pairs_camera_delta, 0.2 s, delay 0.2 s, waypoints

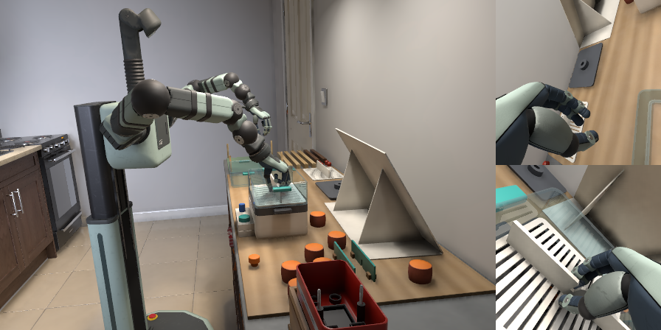R 84 70 1125, -2 94 34, 100 -1 9, 14, tips 12 26 105, 20 52 105, 5 53 106, -9 35 50. L 61 -139 1622, 6 97 23, -83 -8 55, 16, tips 13 -25 104, 20 -54 105, 5 -53 105, -8 -34 55. Base. Camera 462, -6 -97 -23

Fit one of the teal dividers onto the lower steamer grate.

R: position x=+0 y=-6 z=-1 grip=+1 thumb thumb_x=+0 thumb_y=-1 thumb_z=+0 index index_x=+0 index_y=+1 index_z=+0 middle middle_x=+0 middle_y=+1 middle_z=+0 ring ring_x=+0 ring_y=-1 ring_z=+4 | L: position x=+0 y=+0 z=+0 rotation rx=+0.5 ry=+0.2 rz=-0.2 grip=+1 thumb thumb_x=+0 thumb_y=+0 thumb_z=+0 index index_x=+0 index_y=+0 index_z=+0 middle middle_x=+0 middle_y=+0 middle_z=+0 ring ring_x=+0 ring_y=+0 ring_z=-1 | base forward=+0 left=+0 turn_left=+0.0
